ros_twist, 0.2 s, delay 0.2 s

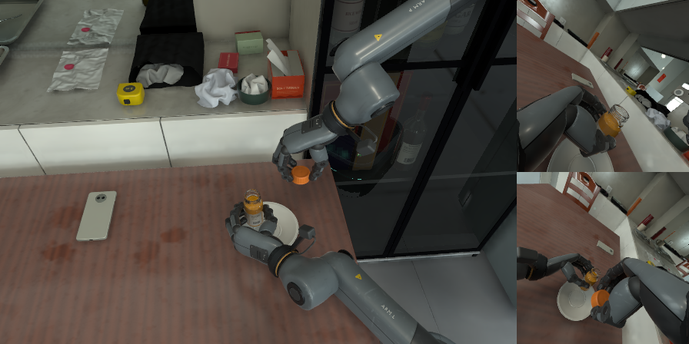R 571 92 972, 0 -1 -100, 84 55 -1, 30, tips 17 20 123, 25 65 124, 6 68 125, -14 61 121. L 637 165 869, 64 -73 -24, -75 -66 1, 35, tips 17 -17 124, 25 -69 125, 6 -69 124, -14 -65 121. Camera 290 537 1542, 45 -51 -73, -76 -65 -1

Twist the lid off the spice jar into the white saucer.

right_twist: {linear: {x: 0.065, y: 0.046, z: -0.105}, angular: {x: -0.01, y: 0.01, z: 0.02}}
right_gripper: {position: 0.014}
right_thumb: {thumb_x: 0.000, thumb_y: 0.017, thumb_z: -0.009}
right_index: {index_x: 0.000, index_y: -0.006, index_z: -0.005}
right_middle: {middle_x: 0.000, middle_y: 0.000, middle_z: 0.000}
right_ring: {ring_x: 0.000, ring_y: 0.000, ring_z: 0.000}
left_twist: {linear: {x: 0.166, y: 0.151, z: -0.041}, angular: {x: 0.00, y: -0.03, z: 0.28}}
left_gripper: {position: 0.021}
left_thumb: {thumb_x: 0.000, thumb_y: 0.000, thumb_z: 0.000}
left_index: {index_x: 0.000, index_y: 0.000, index_z: 0.000}
left_middle: {middle_x: 0.000, middle_y: 0.000, middle_z: 0.000}
left_ring: {ring_x: 0.000, ring_y: 0.000, ring_z: 0.000}
